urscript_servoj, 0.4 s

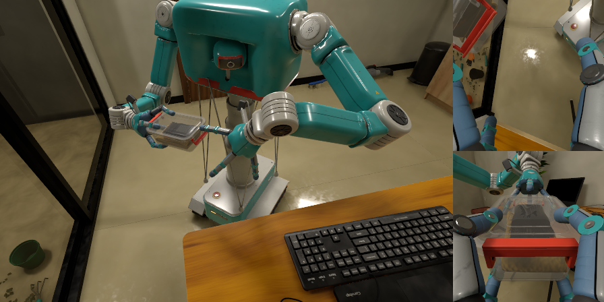R joints 24 9 -15 94 105 -69 66, 424 1 134, -5 99 11, 67 12 -74, 78, tips 0 -46 123, 46 0 123, 0 45 123, -45 0 123. L joints 38 57 -23 114 -85 82 -126, 415 204 119, -1 -61 -79, -100 -5 5, 126, tips 0 72 123, 96 0 109, 0 -73 123, -96 0 109. Torso joints 345. Camera 804 476 565, -60 -43 -67, -54 84 -4
servoj([0.4172, 0.1638, -0.2548, 1.6374, 1.8286, -1.2026, 1.1518]) # right
rq_move(97) # right
set_thumb([0.000, -0.046, 0.123]) # right
set_index([0.046, 0.000, 0.123]) # right
set_middle([0.000, 0.045, 0.123]) # right
set_ring([-0.045, 0.000, 0.123]) # right
servoj([0.6552, 0.9870, -0.4070, 1.9951, -1.4761, 1.4392, -2.1942]) # left
rq_move(0) # left
set_thumb([0.000, 0.072, 0.123]) # left
set_index([0.096, 0.000, 0.109]) # left
set_middle([0.000, -0.073, 0.123]) # left
set_ring([-0.096, 0.000, 0.109]) # left
set_torso([0.345])

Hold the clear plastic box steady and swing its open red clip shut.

servoj([0.4167, 0.1634, -0.2543, 1.6374, 1.8300, -1.2024, 1.1508]) # right
rq_move(127) # right
set_thumb([0.000, -0.020, 0.117]) # right
set_index([0.004, 0.004, 0.108]) # right
set_middle([-0.002, 0.002, 0.107]) # right
set_ring([-0.002, 0.004, 0.107]) # right
servoj([0.4838, 0.9502, -0.3918, 1.9443, -1.4918, 1.3180, -2.3738]) # left
set_middle([0.000, -0.074, 0.123]) # left
